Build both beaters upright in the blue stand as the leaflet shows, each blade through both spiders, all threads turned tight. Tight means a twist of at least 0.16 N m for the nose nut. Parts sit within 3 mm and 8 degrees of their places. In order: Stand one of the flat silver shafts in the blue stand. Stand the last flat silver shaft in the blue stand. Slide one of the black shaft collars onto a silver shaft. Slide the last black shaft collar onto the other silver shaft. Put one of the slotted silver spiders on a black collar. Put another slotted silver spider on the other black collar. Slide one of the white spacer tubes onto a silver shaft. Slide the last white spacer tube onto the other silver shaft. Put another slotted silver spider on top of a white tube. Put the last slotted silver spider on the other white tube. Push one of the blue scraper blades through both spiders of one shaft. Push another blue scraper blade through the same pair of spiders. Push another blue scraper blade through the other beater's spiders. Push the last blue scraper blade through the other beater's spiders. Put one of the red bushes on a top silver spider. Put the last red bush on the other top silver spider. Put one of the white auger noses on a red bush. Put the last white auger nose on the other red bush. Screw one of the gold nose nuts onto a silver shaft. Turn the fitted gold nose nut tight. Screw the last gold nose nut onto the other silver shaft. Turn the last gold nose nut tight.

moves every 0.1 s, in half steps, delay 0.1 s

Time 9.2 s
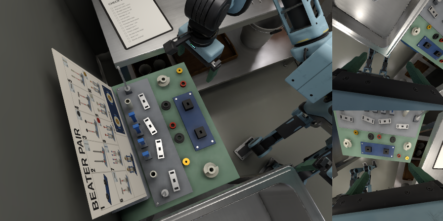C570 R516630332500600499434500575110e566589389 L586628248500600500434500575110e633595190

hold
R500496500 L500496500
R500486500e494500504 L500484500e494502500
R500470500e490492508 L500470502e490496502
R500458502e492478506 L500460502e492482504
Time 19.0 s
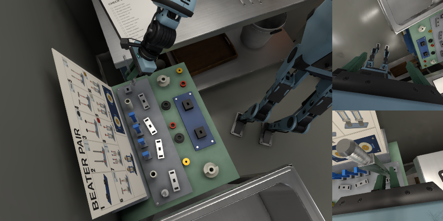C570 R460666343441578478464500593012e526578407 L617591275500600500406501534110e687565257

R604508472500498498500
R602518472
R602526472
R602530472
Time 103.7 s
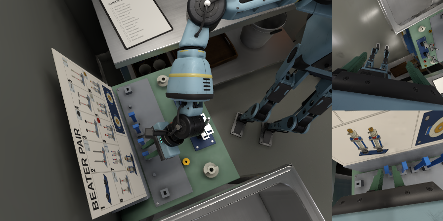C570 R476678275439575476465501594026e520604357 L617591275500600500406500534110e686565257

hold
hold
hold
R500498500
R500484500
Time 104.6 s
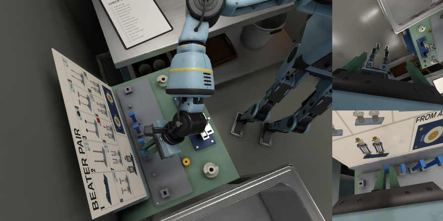C570 R476671276439575476464501593011e519601360 L617591275500600500406500534110e686565257

R558414515500498500500e495466536
R574424521502496498500
R584432525
R590444526
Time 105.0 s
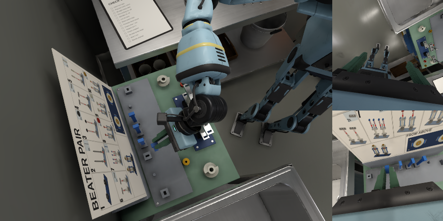C570 R488652279439576475463501593011e518594368 L617591275500600500406500534110e687565257

R596452528500498500500
R601462530
R601472532502498498500
R601486532502496498500
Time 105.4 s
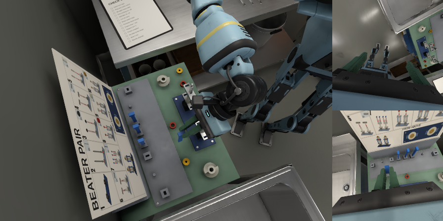C570 R509641285440576474461501592011e518592372 L617591275500600500406500534110e687565257

R597500530502496498500e500494484
R576506525
R550506515
R524506508
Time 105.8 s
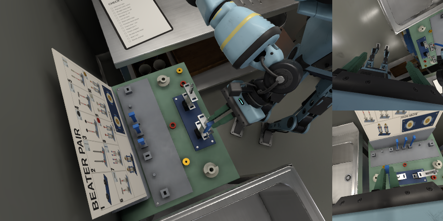C570 R528639291441576473459500591011e518591370 L617591275500600500406500534110e686565257

hold
hold
hold
R500508500498496500500
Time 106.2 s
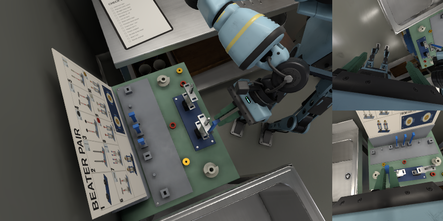C570 R531640292441577474459500591011e518592368 L617591275500600500406500534110e686565257

R500518502496494500500
R500530502
R502542502
R502562500
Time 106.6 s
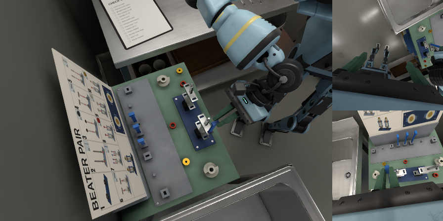C570 R531645292442576471457502590011e518593370 L617591276500600500406500534110e686565257

R500578498
R500574498
R500560500e502514486
R500544500
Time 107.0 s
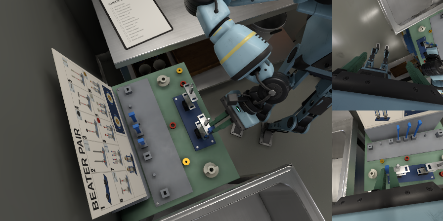C570 R531660292442576471457501590011e518598367 L617591275500600500406500534110e686565257

R500530500
R502522500
R500518500
R500510500
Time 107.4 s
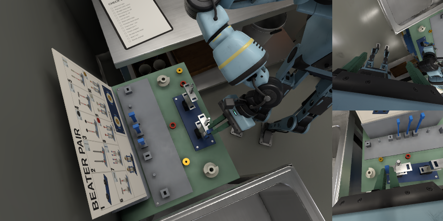C570 R531667292442576471457501590011e518600365 L617591275500600500406500534110e686565257

hold
hold
hold
R500502500502500500510
R500502500502500500506
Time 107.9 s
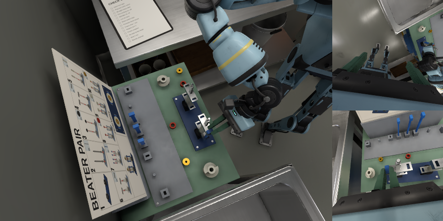C570 R531667292442576471457501590011e518600365 L617591275500600500406500534110e686565257

R500502500500500500500
hold
R500498502
R508486506
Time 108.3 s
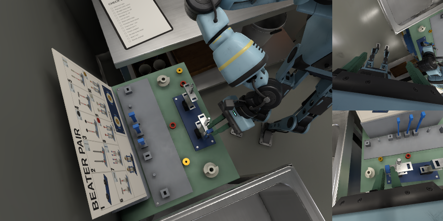C570 R531668292442576471457501590017e518601365 L617591275500600500406500534110e686565257

R520470510
R530446515
R532424519500502500509
R510414516
